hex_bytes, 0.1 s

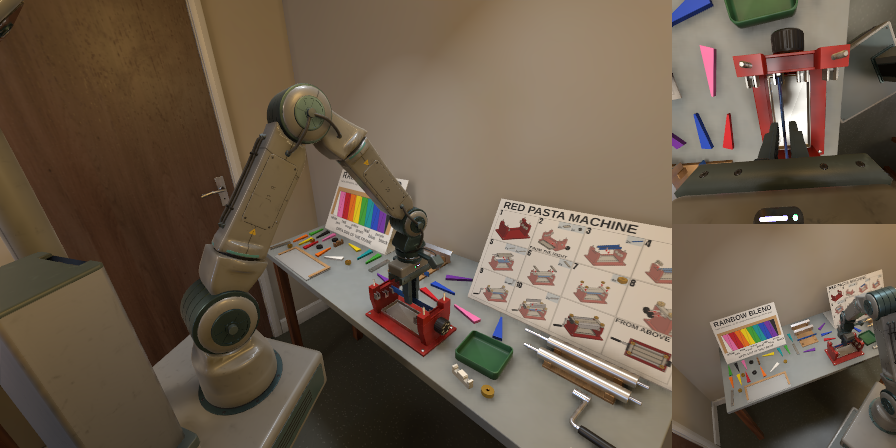R 138 514 677, 0 100 -1, -81 0 -59, 14. Base. Camera 1371, -5 38 92, 99 13 0

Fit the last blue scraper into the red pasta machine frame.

8007FF7D0800800800DF9800800800
